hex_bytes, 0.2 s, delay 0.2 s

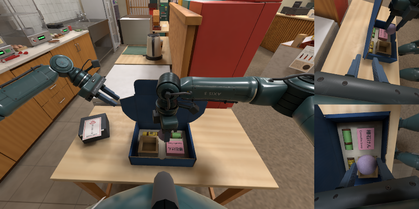R 31 391 280, 0 100 0, 15 0 -99, 49. L -176 324 393, 71 70 -3, -4 0 -100, 30. Base. Camera 534, 0 66 75, 100 0 0

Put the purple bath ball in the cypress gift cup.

7367E08E17F38157BE93D800800800800800800BAD800800800
